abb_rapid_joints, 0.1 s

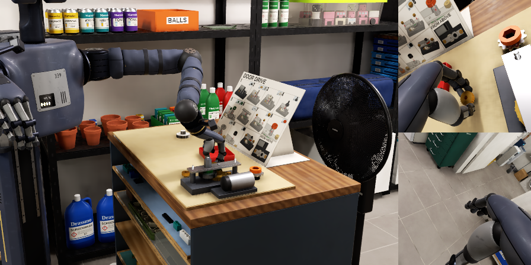R joints 3 113 14 121 96 -61 39, 454 -353 306, 0 0 -100, 100 0 0, 96, tips 15 -12 123, 21 106 124, 4 106 125, -13 107 122, -28 104 102. L joints 92 53 -113 112 57 -97 139, 486 338 42, 1 1 -100, -23 -97 -1, 17, tips 15 -31 124, 24 -63 125, 6 -62 125, -10 -43 56, -22 -42 51. Torso joints 668. Base. Camera 1283 -882 590, -55 78 -29, 82 58 0
T_ROB_R: MoveAbsJ [2.8,113.2,14.0,121.2,96.0,-61.4,39.4], vmax, fine, tool0;
T_ROB_R: g_MoveTo 96.0;
T_ROB_R: Set_thumb [14.9,-12.0,123.1];
T_ROB_R: Set_index [21.1,105.6,124.2];
T_ROB_R: Set_middle [3.9,106.3,125.3];
T_ROB_R: Set_ring [-12.5,106.7,121.6];
T_ROB_R: Set_little [-28.2,104.4,102.2];
T_ROB_L: MoveAbsJ [91.7,53.3,-113.0,111.7,57.3,-97.5,139.1], vmax, fine, tool0;
T_ROB_L: g_MoveTo 17.0;
T_ROB_L: Set_thumb [15.2,-30.5,123.9];
T_ROB_L: Set_index [24.0,-62.6,125.4];
T_ROB_L: Set_middle [6.4,-62.5,125.2];
T_ROB_L: Set_ring [-9.9,-43.1,56.1];
T_ROB_L: Set_little [-21.9,-42.1,50.7];
Set_torso [668.1];
Set_base [0.0,0.0,0.0];

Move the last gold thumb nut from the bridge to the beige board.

T_ROB_R: MoveAbsJ [2.8,113.2,14.0,121.2,96.0,-61.4,39.3], vmax, fine, tool0;
T_ROB_L: MoveAbsJ [90.0,53.0,-113.3,111.2,56.2,-96.5,139.9], vmax, fine, tool0;
T_ROB_L: g_MoveTo 2.2;
T_ROB_L: Set_thumb [17.8,-53.2,115.3];
T_ROB_L: Set_index [21.6,-49.2,120.9];
T_ROB_L: Set_middle [6.0,-52.1,120.9];
T_ROB_L: Set_ring [-10.0,-43.3,56.1];
T_ROB_L: Set_little [-21.6,-42.1,50.6];
Set_base [0.0,-0.1,0.0];
